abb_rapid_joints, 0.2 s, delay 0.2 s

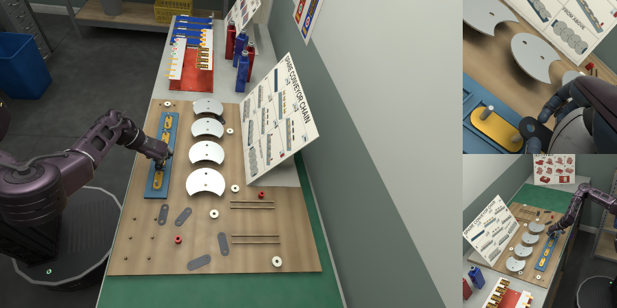R joints 96 46 -112 117 46 -72 101, 512 -148 885, 1 5 -100, 96 -29 0, 11, tips 14 23 91, 15 54 93, 5 38 53, -8 36 47, -18 35 43. Torso joints 621. Base. Camera 524 -642 1527, 27 56 -78, 94 -32 11
MoveAbsJ [95.9,45.8,-112.3,116.7,46.4,-71.8,101.1], vmax, fine, tool0;
g_MoveTo 10.8;
Set_thumb [14.3,22.8,90.7];
Set_index [15.1,54.5,92.6];
Set_middle [5.5,37.8,52.9];
Set_ring [-8.2,36.1,47.1];
Set_little [-18.2,35.0,43.1];
Set_torso [620.7];
Set_base [0.0,0.0,0.0];

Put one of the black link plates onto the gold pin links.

MoveAbsJ [93.9,45.6,-112.7,118.0,41.4,-73.5,105.5], vmax, fine, tool0;
g_MoveTo 0.0;
Set_thumb [14.7,29.2,87.3];
Set_index [16.6,45.6,88.2];
Set_ring [-8.4,35.4,46.8];
Set_little [-17.9,35.1,43.1];
Set_base [0.1,0.2,0.0];
